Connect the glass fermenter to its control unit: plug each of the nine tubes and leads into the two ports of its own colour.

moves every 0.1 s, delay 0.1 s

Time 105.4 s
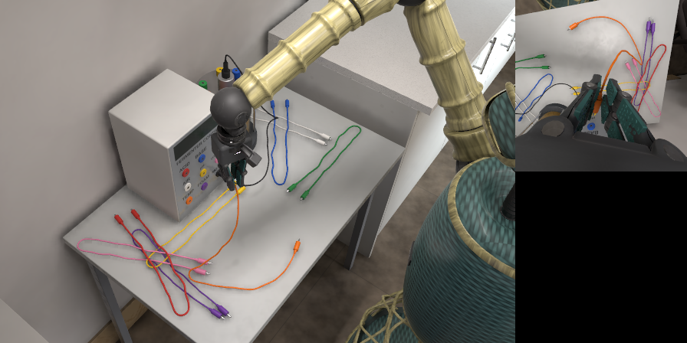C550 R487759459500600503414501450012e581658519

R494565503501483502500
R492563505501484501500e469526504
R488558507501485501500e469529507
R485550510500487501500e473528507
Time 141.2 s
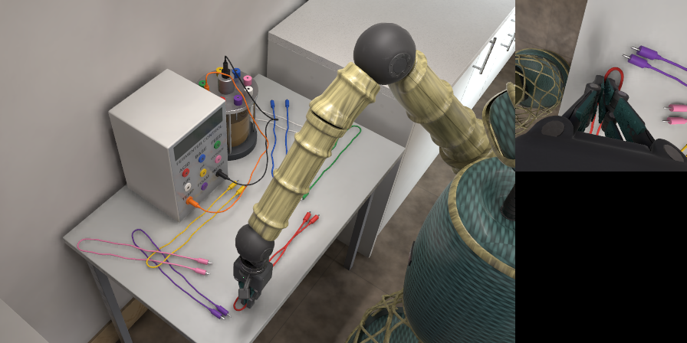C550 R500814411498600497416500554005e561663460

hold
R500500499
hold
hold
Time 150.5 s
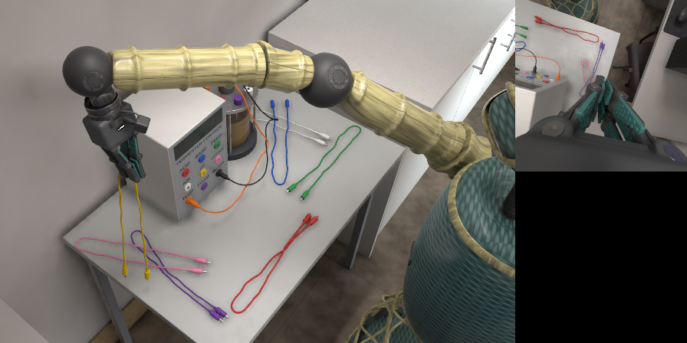C550 R439711426518598488440501420003e537690473

hold
hold
hold
hold
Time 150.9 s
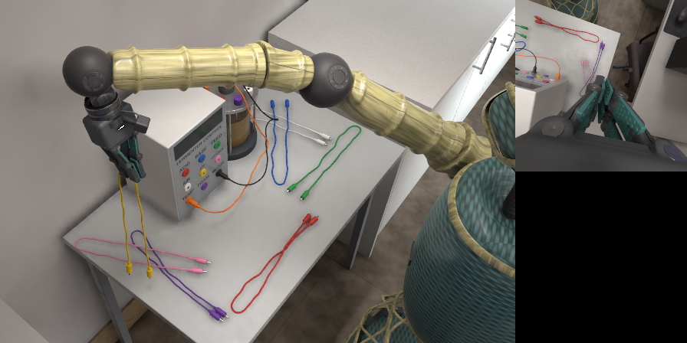C550 R439711426518598488440501420003e536690473

hold
R511499503
R523498508
R536496513
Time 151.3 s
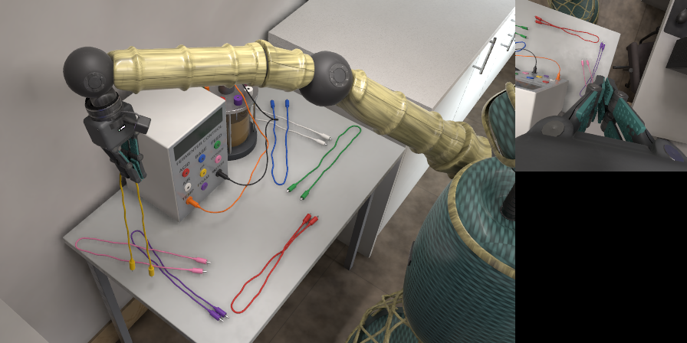C550 R440712426518598488440501420003e538688475

R543497514e529470552
R546499513e531474550
R546499513e531478544
R546499514e531480541
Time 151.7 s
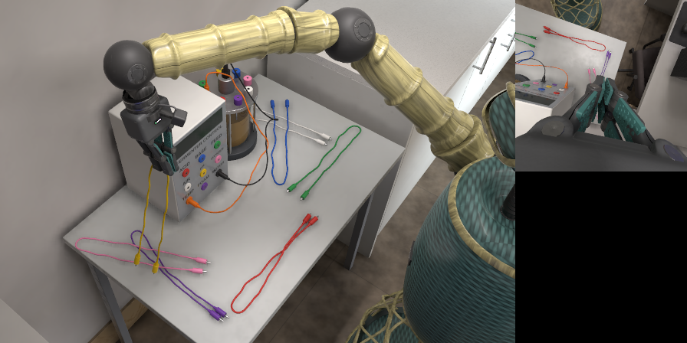C550 R457711432517598488440501420003e551675496

R545499515e531483538
R544499518e531486537
R543499522e532488536
R541499526e532491536
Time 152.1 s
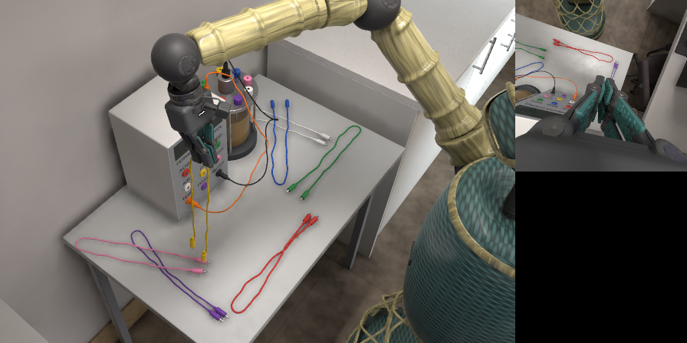C550 R477711438517598488440501420003e565667513

R539499528e531494536
R538500529e531496535
R537501529e532498534
R537501530e533500533
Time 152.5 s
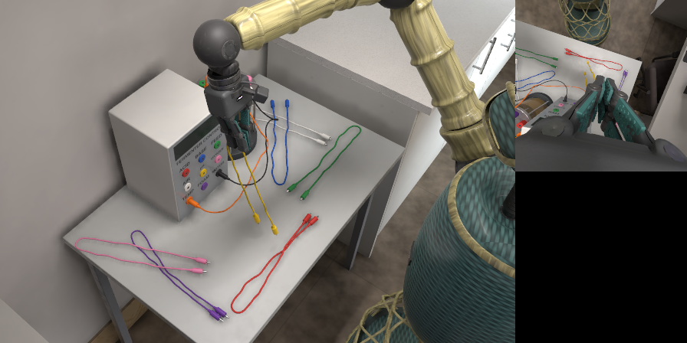C550 R494711449517598488440500420003e580664529

R537501531e533502533
R536501531e533503532
R536502531e533505531
R534505531e533508531
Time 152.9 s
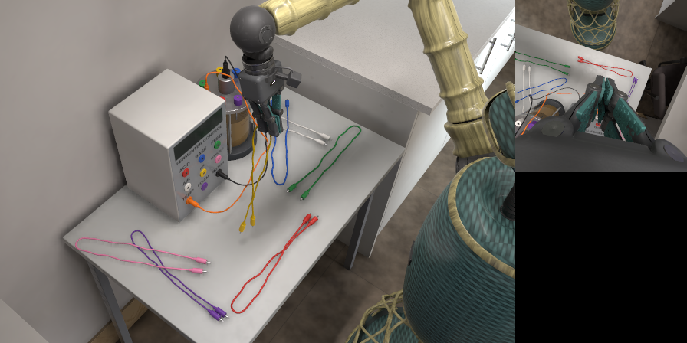C550 R510712462517598487440500420003e595665544

R531510532e530512531
R526515529
R519519522
R507524507
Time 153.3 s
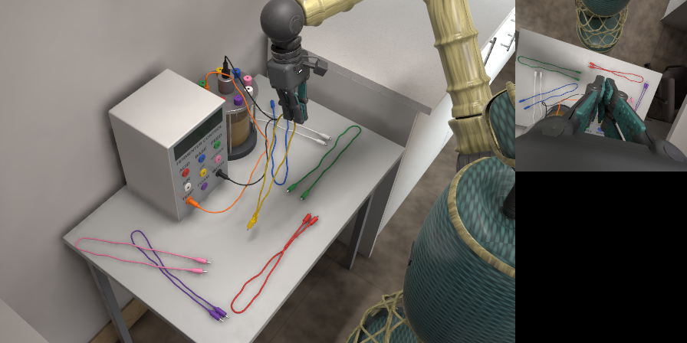C550 R524717475517598487440500420003e608669557

R496529493e490506502
R488534482e479505495
R484536478500501500500e475503490
R483535476e473502487
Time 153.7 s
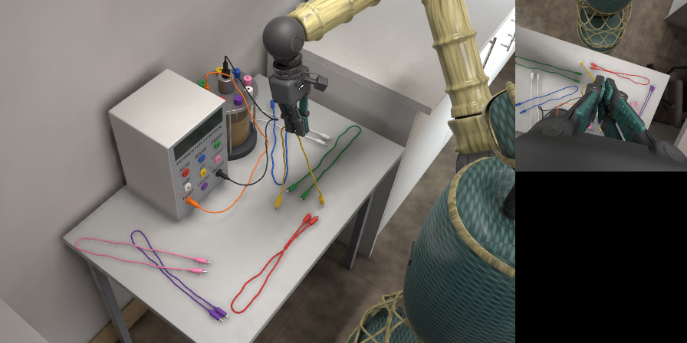C550 R524729474518598488440501420003e606672558

R483535474e471502486
R482535473e469503484
R481534473e468504483
R480533473e468505481
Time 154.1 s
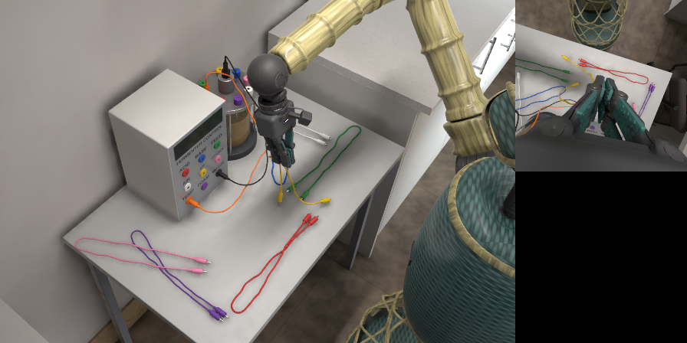C550 R516745463518598488440501420003e593673552

R480533473e468506480
R481533473e468507480
R481533473e468508479
R480534473e468510478
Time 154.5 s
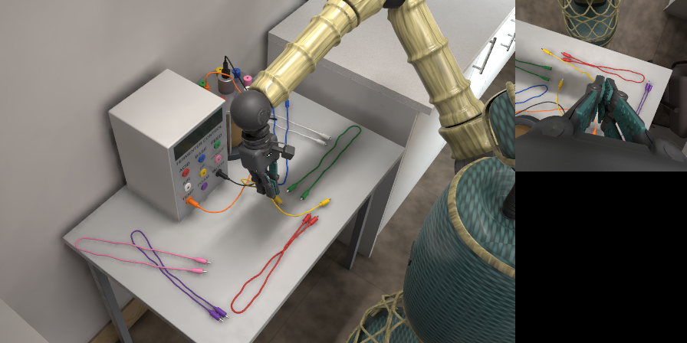C550 R507760452518598488440501420003e578676543

R480534474e469512477
R480533474e470512477
R481533474e470513476
R481534473e470515476
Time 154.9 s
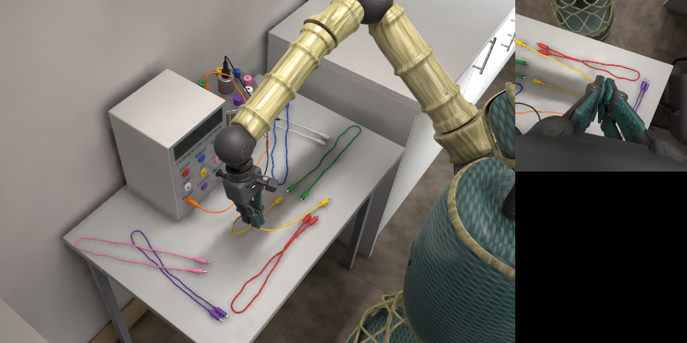C550 R499775441519598488440501420003e564681533

R480534473e471517475
R480534474e471518475
R481534475e472519475
R481535475e474520474
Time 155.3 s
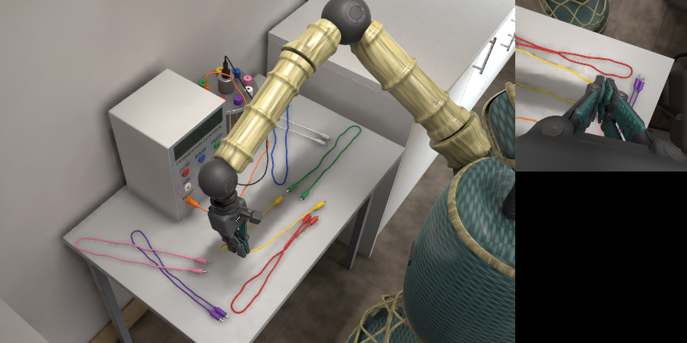C550 R490790429519597488440501420003e551688522

R482536476e475522475
R483536478e477522477
R485534481e480521479
R490526487
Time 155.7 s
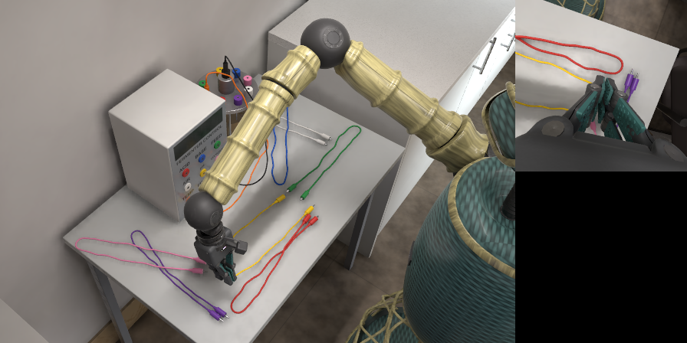C550 R483806419519597488440501420003e539697512

R494517492
R496508496
R498505497500500500521
hold
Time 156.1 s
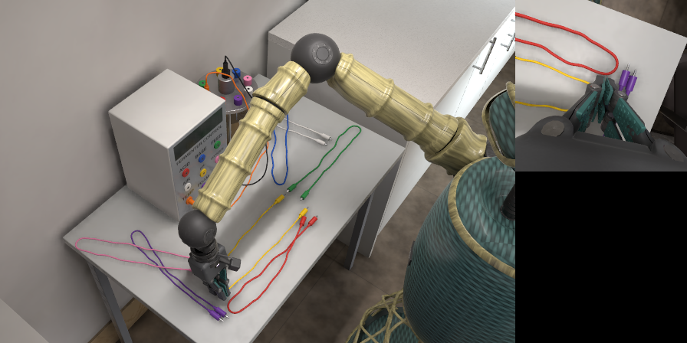C550 R479814415518598487440501420003e535703507

hold
hold
hold
hold
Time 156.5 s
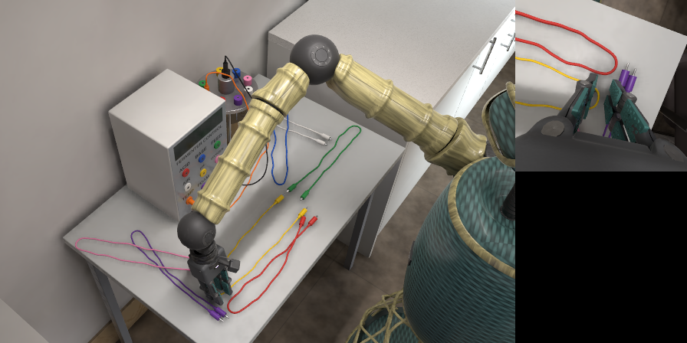C550 R479815414518598487440501420024e534703506

R498489502
R496476503e506492505
R493463505e509488507
R491457507500498500540e510485506
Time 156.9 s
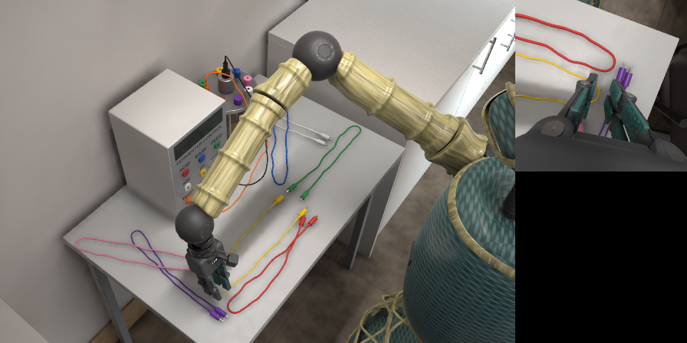C550 R478808415518598487440501420024e536701507

R490459508500489501540e507489504
R491469509501479501538e502497502
R492481510501470502500e498504500
R492489510501464502500e496508500
